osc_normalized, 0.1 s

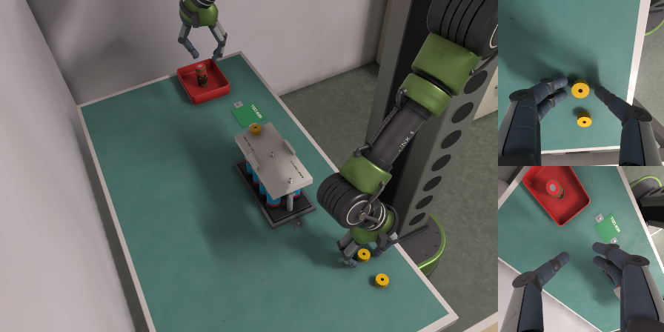R 368 -287 901, 0 0 -100, -85 53 0, 34, tips 0 -26 145, 12 25 147, -12 25 147. L 264 295 718, 0 0 -100, -98 21 0, 40, tips 0 29 146, 12 -28 147, -12 -28 147. Base. Camera 635 618 1557, -24 -60 -76, -90 43 -6

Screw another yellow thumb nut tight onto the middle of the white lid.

[0.000, 0.000, 0.000, 0.000, 0.000, 0.000, 0.47, 0.000, 0.000, 0.000, 0.000, 0.000, 0.000, 0.000, 0.000, 0.000, -0.003, -0.001, -0.003, 0.019, 0.008, -0.014, 0.45, 0.000, -0.025, 0.000, 0.000, 0.027, 0.000, 0.000, 0.032, 0.000, 0.000, 0.000, 0.000]
